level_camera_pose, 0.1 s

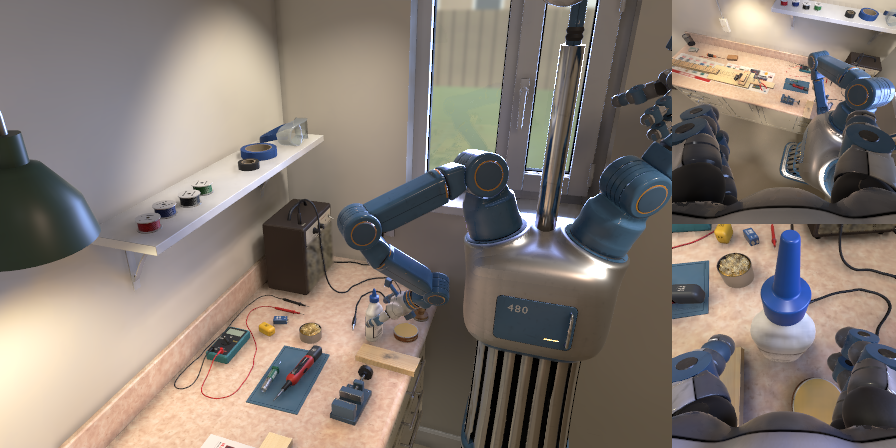R 114 903 1310, -65 63 43, 55 0 83, 94, tips 0 -59 116, 15 58 117, -15 58 117. L 524 213 903, -83 55 12, 9 -9 99, 115, tips 0 72 116, 15 -71 117, -15 -71 117. Camera 1001, -1 42 91, 100 3 0
R528726577435563543555500583094t500500500i500500500m500500500 L631553476417555512509491599115t500500500i500500500m500500500

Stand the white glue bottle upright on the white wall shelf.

R526728579435563543555500583086t500504500i500496500m500496500
